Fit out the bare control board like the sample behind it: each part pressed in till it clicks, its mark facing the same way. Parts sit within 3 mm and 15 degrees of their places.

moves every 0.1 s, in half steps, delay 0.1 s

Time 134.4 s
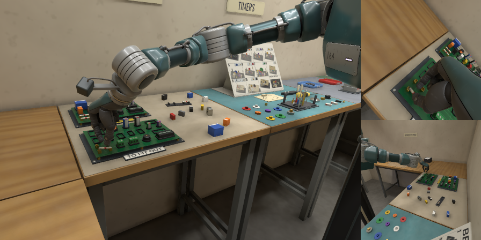C522 R455569377499600499431500573000t516537622i517554623m506544573r490540565l479539559e525513422

R504508498499534497500t499495502i499507502m500500502r500500501l500500501
R503508502500516500500
R502508501m500500501
hold
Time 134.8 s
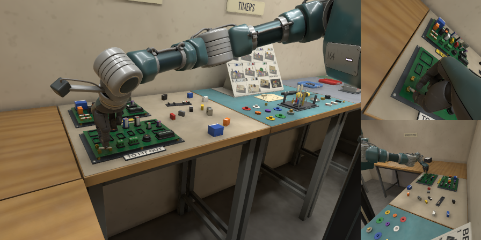C522 R455571377500600499450500586003t515534624i516559625m506544574r490540566l478539560e526513416

hold
hold
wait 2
R503498502
hold
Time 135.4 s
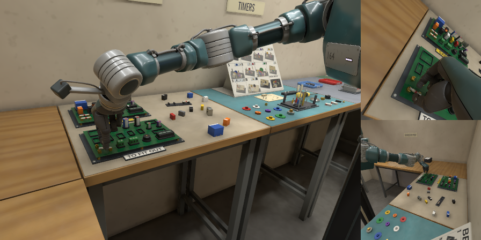C522 R455571377499600499449500586004t515533624i516560625m506544574r490540566l478539560e526513416

hold
hold
R499502497t500503500i500498500
R498502496t500505500i500496500
